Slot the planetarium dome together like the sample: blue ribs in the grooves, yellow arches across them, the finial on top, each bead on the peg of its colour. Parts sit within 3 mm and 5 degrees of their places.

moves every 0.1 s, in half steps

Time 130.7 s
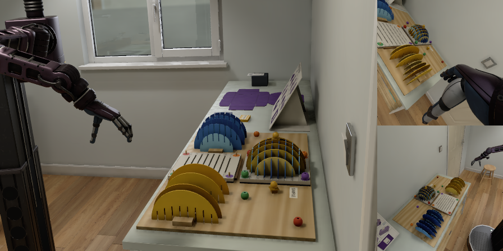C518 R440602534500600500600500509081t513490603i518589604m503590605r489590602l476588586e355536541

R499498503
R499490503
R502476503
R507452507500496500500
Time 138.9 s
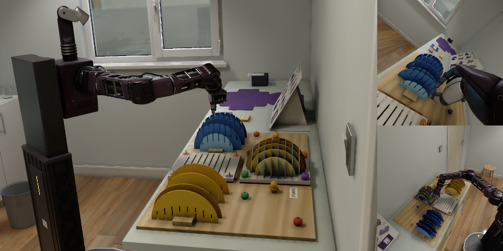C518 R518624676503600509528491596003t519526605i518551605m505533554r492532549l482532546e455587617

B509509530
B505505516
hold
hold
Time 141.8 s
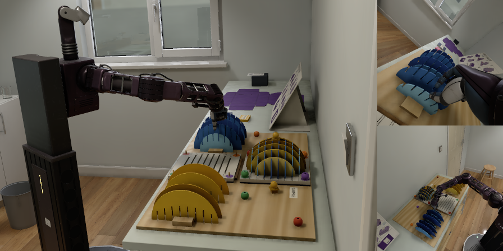C518 R519647688502600510522490597003t519526605i518551605m505533554r492532549l482532546e461589627

R498534504
R499534503
R498532501
R498524501
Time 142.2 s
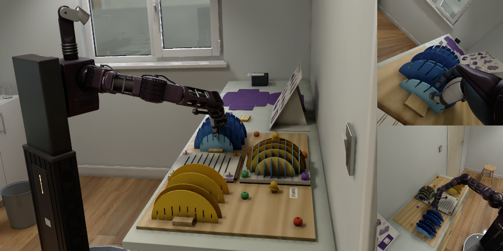C518 R519655688502600510522490597003t519526605i518551605m505533554r492532549l482532546e462591628

R498512501500500500500
hold
hold
hold
Rt500508499i499492499
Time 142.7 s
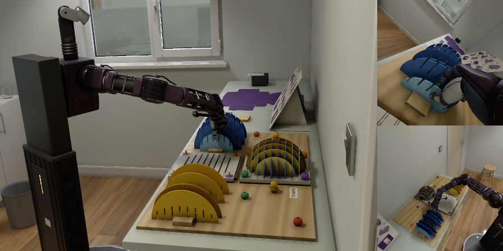C518 R519656688502600510522490597003t519526605i518551605m505533554r492532549l482532546e463591629

hold
Ri500494499
hold
Rt499504500i500496499
Rt498505499i500495499
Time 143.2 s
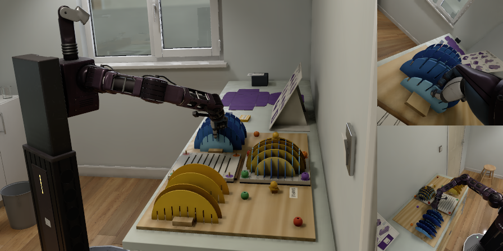C518 R519656688502600510522490597000t518533605i518545605m505533554r492532549l482532546e463591629

Rt498507499i499493498
Rt498507498i499492498
Rt499508497i499491496
Rt500508496
hold
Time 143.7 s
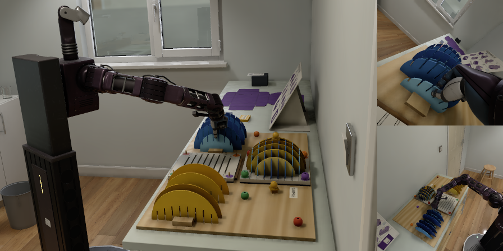C518 R519656688502600510522490597000t517533605i517544605m505533554r492532549l482532546e463591629

hold
R497480502
R497456502
R498422501494500502500
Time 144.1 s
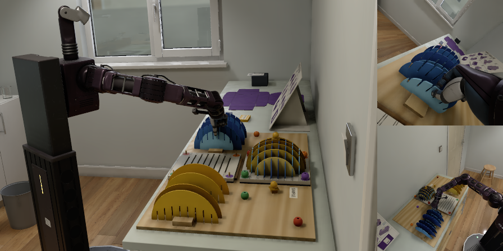C518 R519652688502600510522490597000t517532604i517544605m505533554r492532549l482532546e462590628

R499400498488504503500
R502412477485524503500
R507442455488544503500
R508470440494556502500
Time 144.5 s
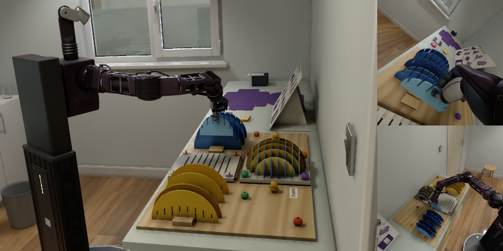C518 R520635683501600500538500593000t517532604i517544605m505533554r492532549l482532546e458587624

R509488437497560499500e463488465
R508494440497560499500e463490469
R508494440496560498500e466488474
R508496440496558498500
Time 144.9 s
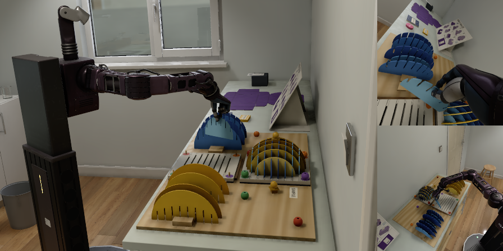C518 R522633669501600498574501567000t517532604i517544605m505533554r492532549l482532546e450584617

R508496440497560499500
R510494439497560499500
R508494440499558498500
R508494440496560498500
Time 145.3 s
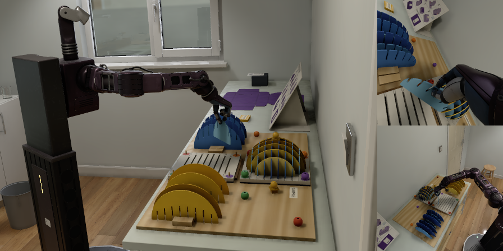C518 R524632655500600496595501530000t517532604i517544605m505533554r492532549l482532546e445581614

R508498440496560498500
R510510439497560499500
R508528442497556499500
R505552461497540499500e510512505
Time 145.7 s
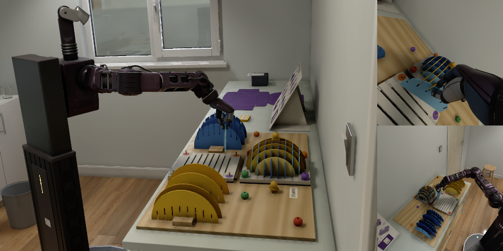C518 R526635642499600494599501487000t517532604i517544605m505533554r492532549l482532546e444580614

R502570482497520499500
R502560496
R498540501500502500500
R497516502
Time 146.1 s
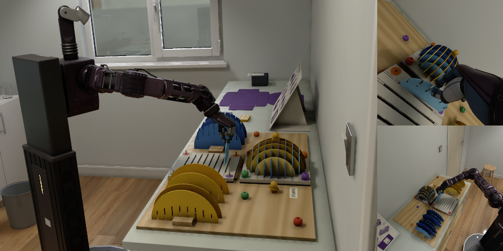C518 R526647639498600493598500478000t517532604i517544605m505533554r492532549l482532546e447582615

R497504502
hold
hold
hold
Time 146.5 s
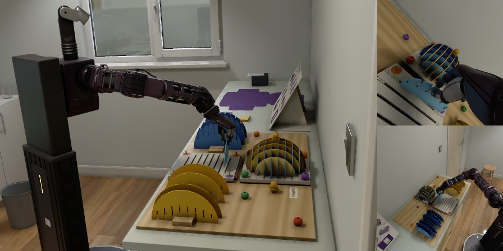C518 R526648639498600493598500478000t517532604i517544605m505533554r492532549l482532546e447582615

R499498503
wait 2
R499500503499500498500
R499504503499502496500
R498506504498502494500
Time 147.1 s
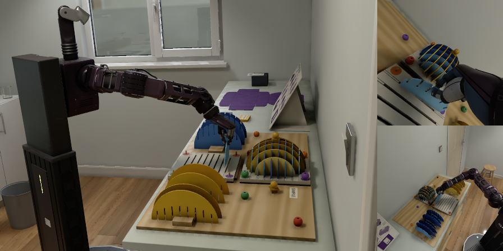C518 R526648639500600493597498477000t517532604i517544605m505533554r492532549l482532546e447582615

R498506504498502494500
R499506503498504494500
R499506503498504494500
R498506504
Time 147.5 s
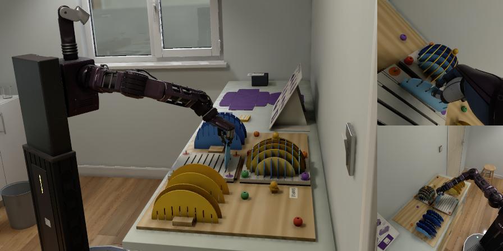C518 R526650639504600492597494475000t517532604i517544605m505533554r492532549l482532546e447582615

R499506503
R499506503499500498500
R499508503
R499508503502500499500
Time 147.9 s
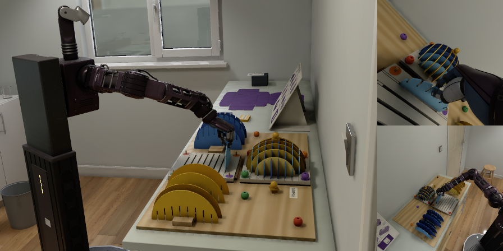C518 R526652640505600492597493475000t517532604i517544605m505533554r492532549l482532546e448583616

R499504506506500498500
R499502506511500498500
R498504501511500498500
R498508497511500498500
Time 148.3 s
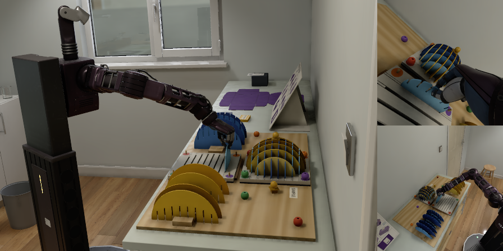C518 R526653640506600499597494475000t517532604i517544605m505533554r492532549l482532546e447583615

R497508495509500499500
R498508497502500499500
R500510500496500501500
hold
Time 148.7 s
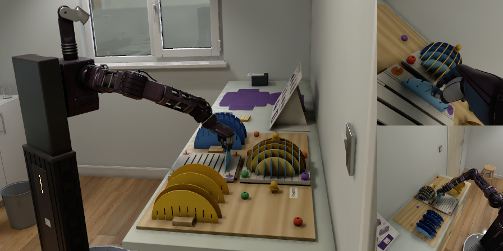C518 R526655639506600499597494475000t517532604i517544605m505533554r492532549l482532546e447583615

R499502503
hold
hold
Rt501497500i500503500
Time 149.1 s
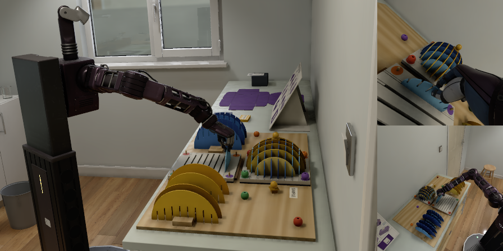C518 R526655639506600499597494475000t517532604i517544605m505533554r492532549l482532546e447583615

Rt505491499i500508500
Rt507487499i499508500
Rt505491499i500508500
Rt499499501i500502501
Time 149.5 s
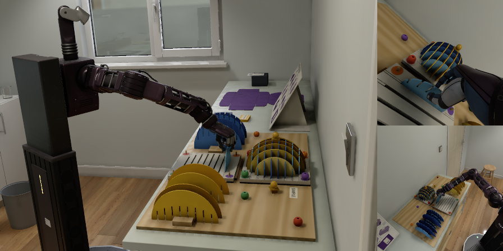C518 R526655639506600499597494475009t523521603i517552604m505533554r492532549l482532546e447583615

Rt496504501
Rt496505501
hold
Rt498502500
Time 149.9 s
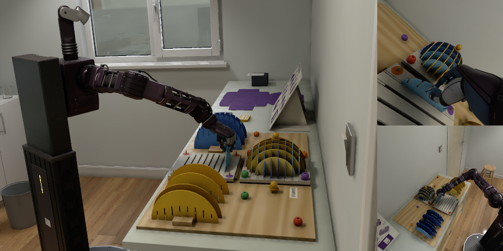C518 R526655639506600499597494475004t519526604i517552605m505533554r492532549l482532546e447583615

hold
hold
hold
hold
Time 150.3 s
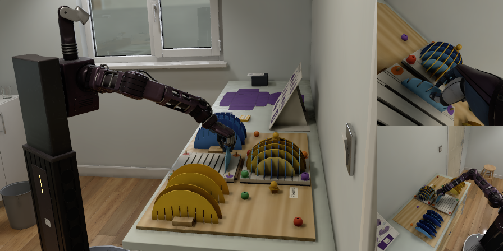C518 R526655639506600499597494475003t518527604i517552605m505533554r492532549l482532546e447583615

R498482501
R498460504
R498428516500494500500
R500410536498484501500
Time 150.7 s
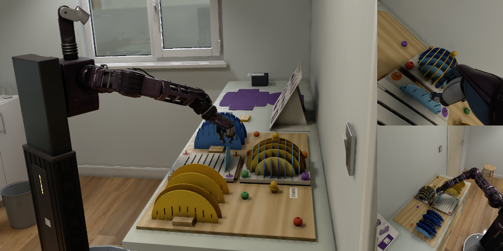C518 R526644641506600499597494478003t518527604i517552605m505533554r492532549l482532546e445581614

R502426573497468502500
R503456608498454504500
R506480627498446504500
R505490633498442504500
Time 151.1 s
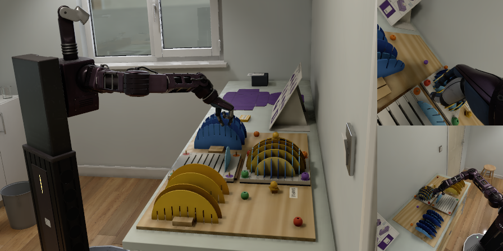C518 R527636664504600499599496512003t518527604i517552605m505533554r492532549l482532546e450582617

R502494632498442504500
R502494632498442504500
R503496629498444504500
R504496631499442503500
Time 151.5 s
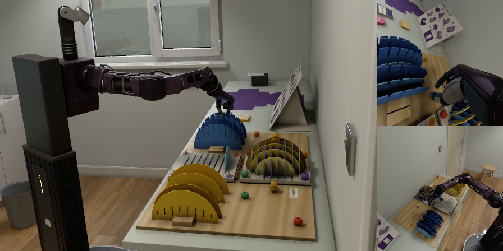C518 R529635691501600498586500552003t518527604i517552605m505533554r492532549l482532546e462588628

R503494629499442503500
R504494631497442502500e556524590
R503494629497444502500
R503494629497444502500
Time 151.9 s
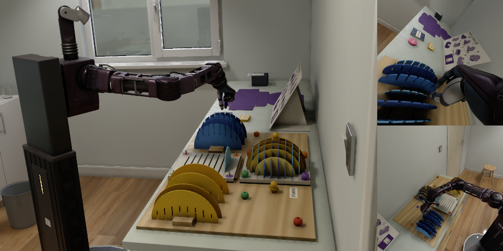C518 R530634719499600497557503582003t518527604i517552605m505533554r492532549l482532546e474594647

R502502628498442504500
R501510623499444503500
R500534591498460501500
R500552555499476498500
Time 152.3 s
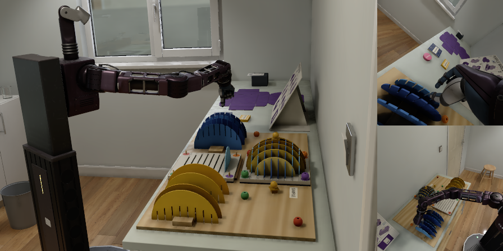C518 R531639742498600495525506597003t518527604i517552605m505533554r492532549l482532546e480597673

R498550523
R499534506502496499500
R497516499
hold
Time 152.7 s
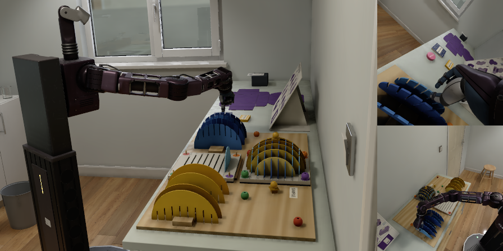C518 R531645743499600495521505598003t518527604i517552605m505533554r492532549l482532546e480601678

hold
hold
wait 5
R496498498
hold
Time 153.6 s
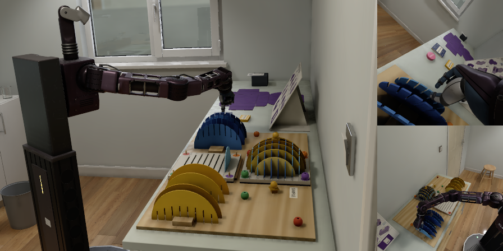C518 R531645743499600495522505598003t518527604i517552605m505533554r492532549l482532546e480601677

hold
hold
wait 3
R497510499
R497522499497502499500
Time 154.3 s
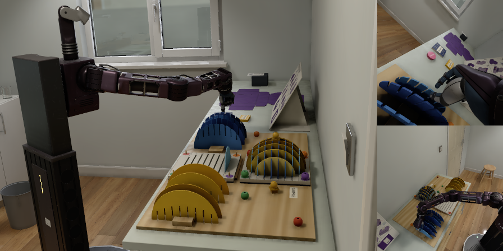C518 R531647743499600495522505597003t518527604i517552605m505533554r492532549l482532546e480602677

R497528499
R497524499
R499514498
R499502498502500499500
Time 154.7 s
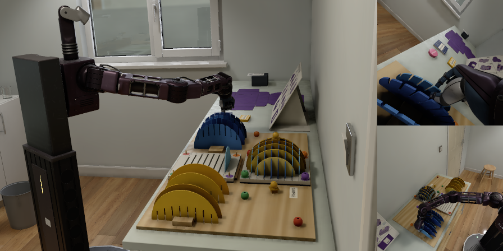C518 R531651743499600494522506597003t518527604i517552605m505533554r492532549l482532546e480604678

hold
hold
Rt500507500i500492499
hold
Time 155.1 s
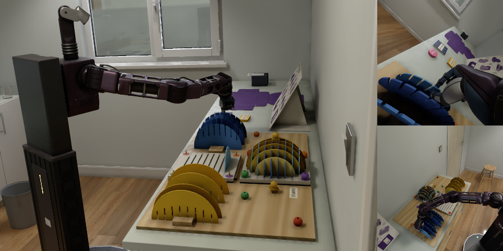C518 R531651743499600495522505597000t518529605i517548605m505533554r492532549l482532546e480604678

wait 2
Rt500504499i500497499
Rt501506498i500495498
Rt501508498i500494498
Rt501508497i500492497
Rt500509497i500491496
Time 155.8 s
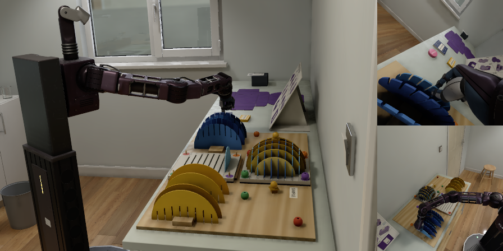C518 R531651743499600495522505597000t518533605i518545605m505533554r492532549l482532546e480604678

Rt500509496i499490495
hold
hold
R496480501
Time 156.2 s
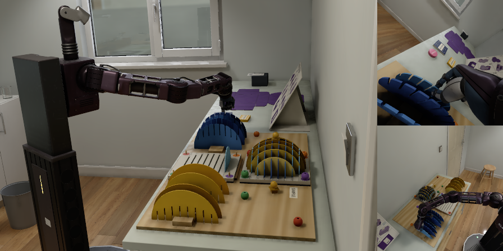C518 R531651743499600495522505597000t518533604i518544604m505533554r492532549l482532546e480604678

R496458501
R497424499
R496396501e508448497
R496376501504500499500
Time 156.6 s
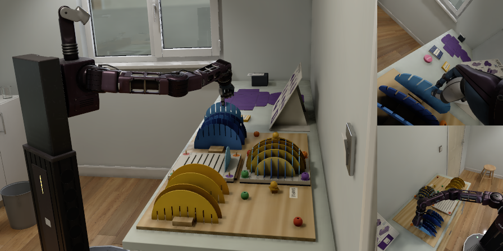C518 R531633743499600495522505597000t518533604i518544604m505533554r492532549l482532546e481597677

R496376493506502498500
R493400459508518497500
R488432419509534496500
R485466388505546497500
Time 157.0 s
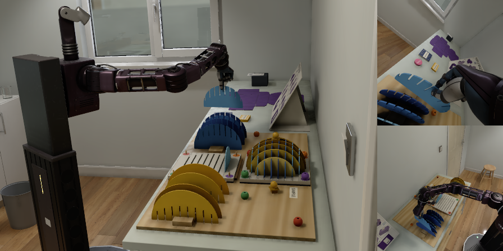C518 R530615732502600501539498592000t518533604i518544604m505533554r492532549l482532546e480590665

R483492375502554499500
R483506375497556499500
R483508375497556499500
R483506375497556499500
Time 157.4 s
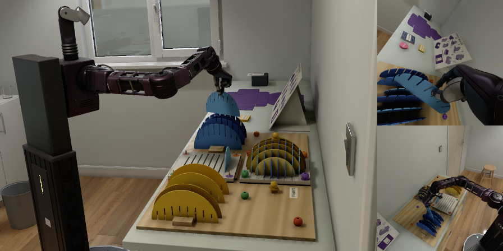C518 R527616704503600499573498569000t518533604i518544604m505533554r492532549l482532546e470589640

R484504377497556499500
R484506377497556499500
R484506377497556499500
R486506376497556499500
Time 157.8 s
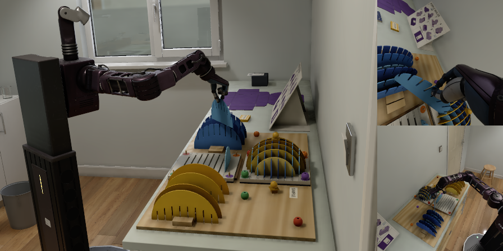C518 R523617677503600496594498533000t518533604i518544604m505533554r492532549l482532546e457586623

R486506376499556498500
R484510377499556498500e439490454
R486522380497556499500e445484464
R487548396497548499500e454480473
